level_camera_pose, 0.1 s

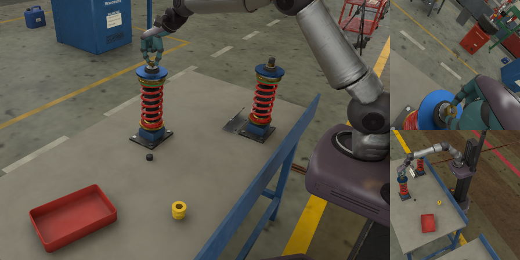R -116 446 1095, 0 100 0, -86 0 50, 8, tips 15 30 124, 15 62 125, 6 44 67, -9 40 59, -21 40 53. Base. Camera 1502, 4 55 84, 100 -7 0
R471611524500600500414500550008t500500500i500500500m500500500r500500500l500500500 B500500500

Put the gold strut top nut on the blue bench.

R471611524500600500414500550000t501510498i501490497m500500497r500501499l500501498
